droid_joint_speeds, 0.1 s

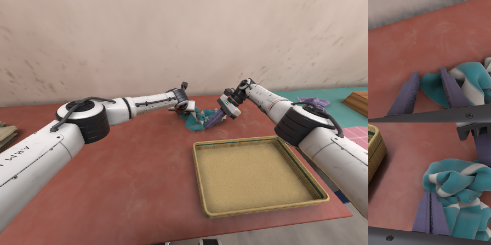R joints 77 11 -78 14 -66 88 -105, 609 -130 818, -14 59 -79, 97 23 0, 2. L joints 81 1 -100 50 56 -53 60, 717 8 820, 61 -5 -79, -8 -100 0, 44. Torso joints 325. Base. Head 0 45. Camera 151 0 1297, 71 0 -71, 0 -100 0

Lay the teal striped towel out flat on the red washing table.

[0.01, -0.03, 0.00, -0.05, 0.00, 0.01, -0.02, 1.00, -0.02, -0.03, 0.00, -0.08, 0.01, 0.03, -0.04, 0.66, 0.000, 0.000, 0.000, 0.00, 0.00, 0.00]
